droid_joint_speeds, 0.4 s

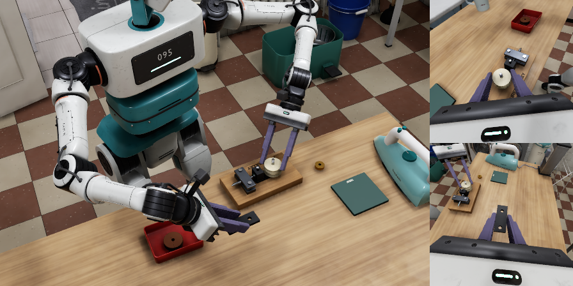R joints 74 30 -47 60 -83 87 -55, 625 -131 1060, 12 69 -71, 98 -17 0, 31. L joints 62 68 -76 119 -89 40 -22, 455 140 932, 31 -64 -70, -90 -43 0, 52. Torso joints 382. Base. Camera 1206 -596 2078, -57 41 -71, 61 79 -4

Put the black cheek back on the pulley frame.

[0.00, 0.00, 0.00, 0.00, 0.00, 0.00, 0.00, 1.00, 0.00, 0.00, 0.00, 0.00, 0.01, 0.00, 0.00, 0.40, 0.000, 0.000, 0.000, 0.000]
